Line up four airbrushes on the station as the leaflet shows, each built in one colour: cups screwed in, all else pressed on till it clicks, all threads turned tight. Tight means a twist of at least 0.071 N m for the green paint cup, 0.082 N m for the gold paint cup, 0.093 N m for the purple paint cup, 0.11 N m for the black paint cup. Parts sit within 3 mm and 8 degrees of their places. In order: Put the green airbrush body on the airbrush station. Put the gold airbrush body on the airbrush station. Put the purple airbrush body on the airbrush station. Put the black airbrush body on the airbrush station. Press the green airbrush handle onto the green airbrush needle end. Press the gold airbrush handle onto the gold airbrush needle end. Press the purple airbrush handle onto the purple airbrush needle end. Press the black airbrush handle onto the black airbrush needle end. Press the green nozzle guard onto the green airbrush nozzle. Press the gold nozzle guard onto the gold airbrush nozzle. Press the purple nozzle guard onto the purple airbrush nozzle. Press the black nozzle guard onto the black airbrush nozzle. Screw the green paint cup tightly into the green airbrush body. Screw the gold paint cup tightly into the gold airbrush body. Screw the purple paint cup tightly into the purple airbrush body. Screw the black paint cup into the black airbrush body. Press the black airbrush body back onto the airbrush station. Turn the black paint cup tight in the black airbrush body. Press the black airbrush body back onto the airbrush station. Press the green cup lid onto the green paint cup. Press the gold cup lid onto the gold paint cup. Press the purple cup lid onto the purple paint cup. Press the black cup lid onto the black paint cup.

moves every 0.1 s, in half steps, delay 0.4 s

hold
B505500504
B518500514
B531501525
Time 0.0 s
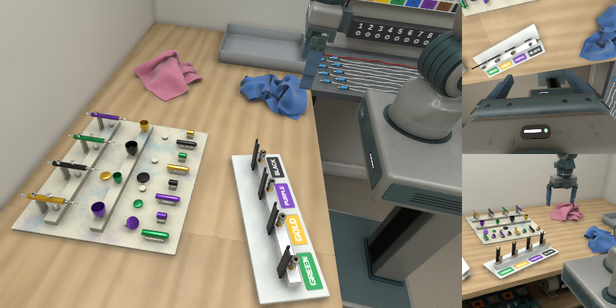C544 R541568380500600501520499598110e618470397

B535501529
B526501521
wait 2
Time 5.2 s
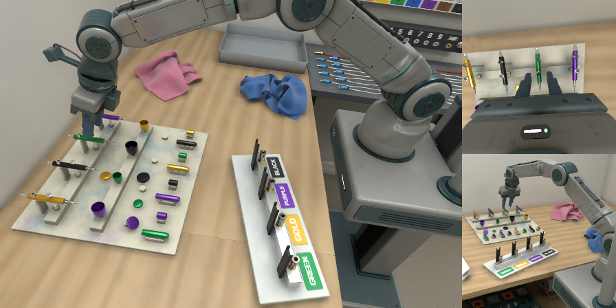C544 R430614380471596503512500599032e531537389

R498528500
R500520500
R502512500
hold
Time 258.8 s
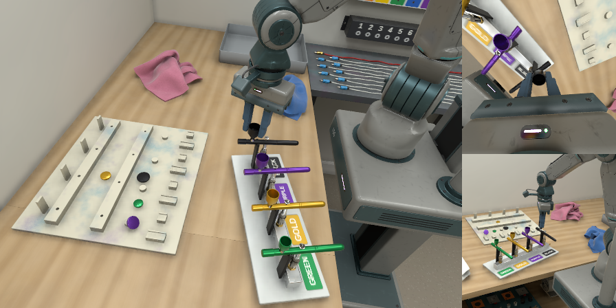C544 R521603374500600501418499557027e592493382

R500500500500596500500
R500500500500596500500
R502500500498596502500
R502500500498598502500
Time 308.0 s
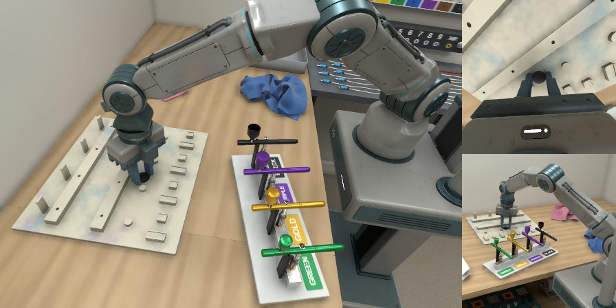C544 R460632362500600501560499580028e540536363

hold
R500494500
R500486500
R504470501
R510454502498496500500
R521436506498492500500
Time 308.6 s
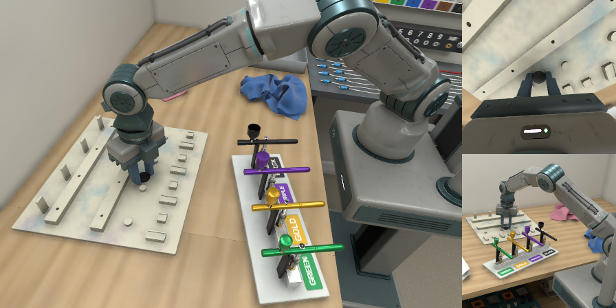C544 R460632362500600501560499580028e540536363

R533424508500488500500
R545414509502482500500
R555410511500480498500e559432512
R560414516500478498500
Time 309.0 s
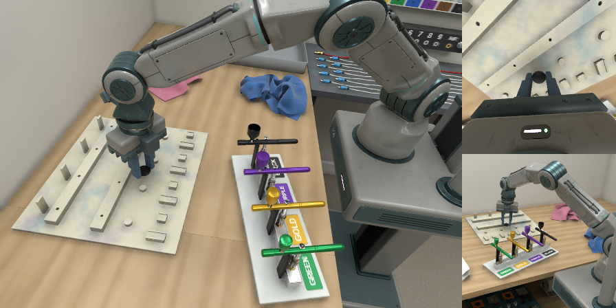C544 R462625362500600500559500581028e542533363

R564424515500476498500
R572442518500472500500
R580462519500470500500
R590482521500466498500
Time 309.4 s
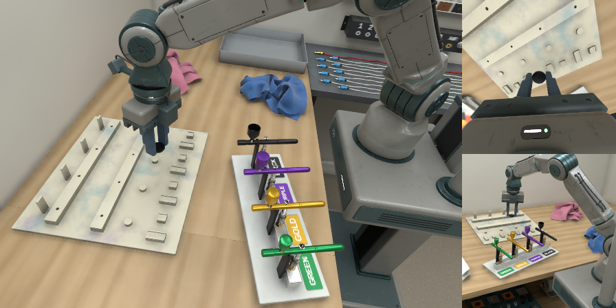C544 R472607364500600500548500588028e552520366

R594494520502464498500
R596498522502464498500
R598496522500464500500
R594494522500466500500
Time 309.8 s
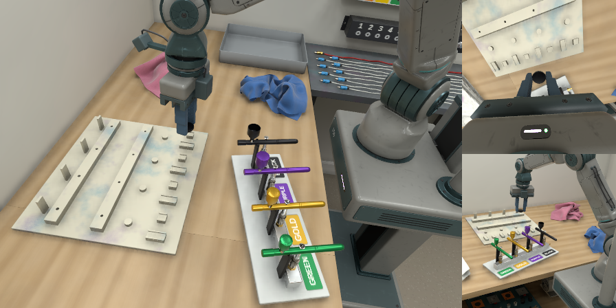C544 R487597367499600500529500596028e567506372

R586494520500468498500
R566496515500474498500
R547498510500482498500
R525498506
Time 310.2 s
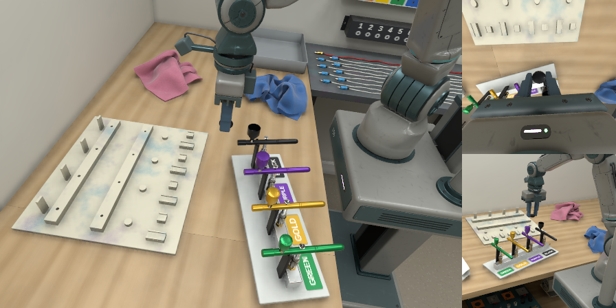C544 R507596371499600500503500600028e582496380

R508498501
hold
hold
R500502500
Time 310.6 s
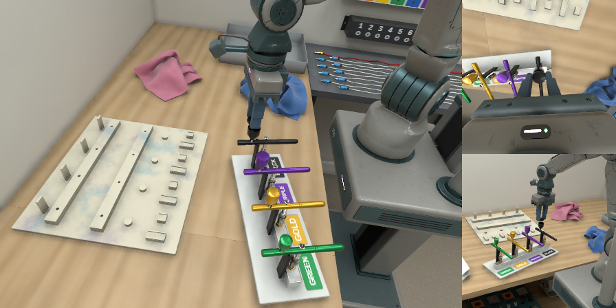C544 R520595374500600500487500599028e593492388

R500506498
R500512498
R500514500
R500514502
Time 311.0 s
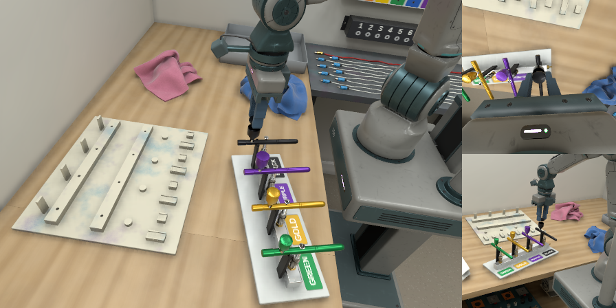C544 R520595374500600500487500599028e594492389

R500516500
R500516500
R500516500
R500518500
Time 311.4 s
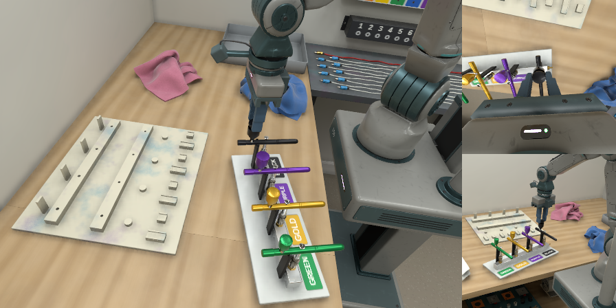C544 R520598373500600500487500599028e593492388

R500520500
R500514500
R500508500
R500502500
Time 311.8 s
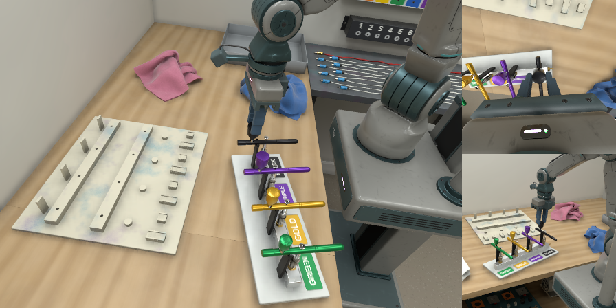C544 R520600373500600500487500599028e592492387

R500496500
R500494500
hold
hold
R500500500
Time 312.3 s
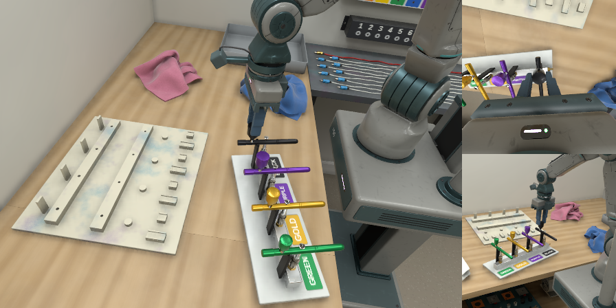C544 R520600373500600500487500599028e592492387

hold
hold
hold
R500500500500500500513
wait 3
R502496500
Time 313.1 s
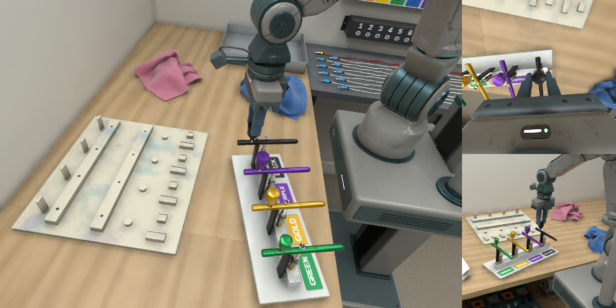C544 R520600373500600500487500599028e592492387

R502484498
R503468492500500500519
R507452481
R516440466
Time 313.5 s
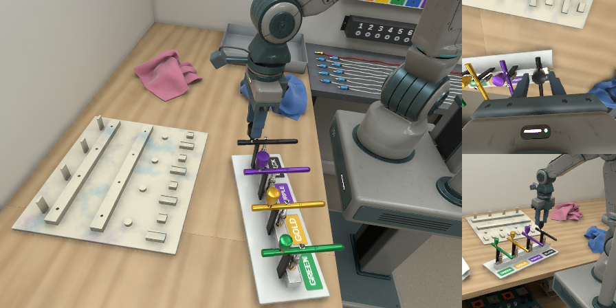C544 R520600373500600500487500599041e592492387

R524432451
R526428439
R527430437
R526438443
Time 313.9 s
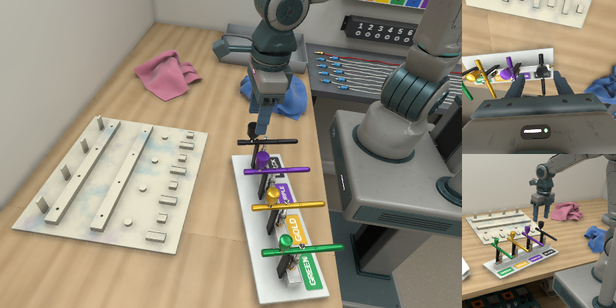C544 R521593371500600501487499599060e595491389

R521452457
R513468472
hold
R501496496
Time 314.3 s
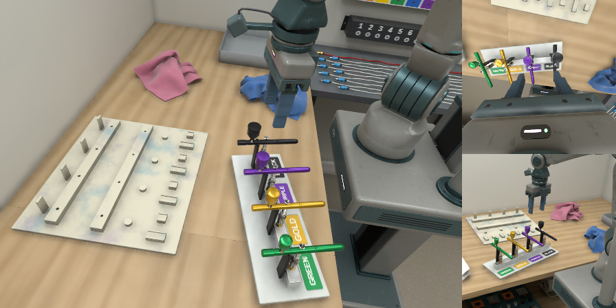C544 R526580360500600501487499599060e601490392

hold
hold
hold
hold
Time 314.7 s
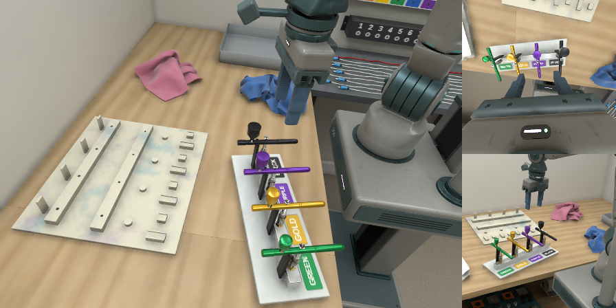C544 R528572354500600501487499599060e603490393

hold
hold
hold
hold
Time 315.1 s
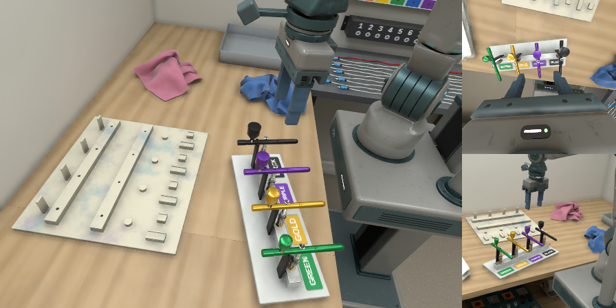C544 R528572354500600501487499599060e603490393

hold
hold
hold
hold
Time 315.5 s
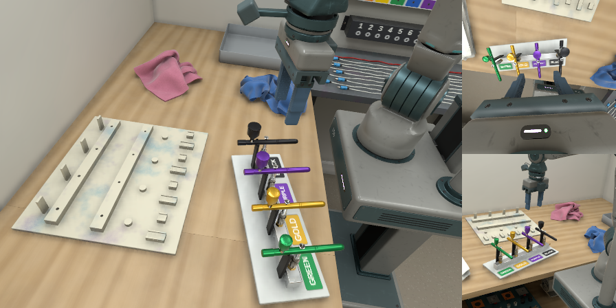C544 R528572354500600501487499599060e603490393

done
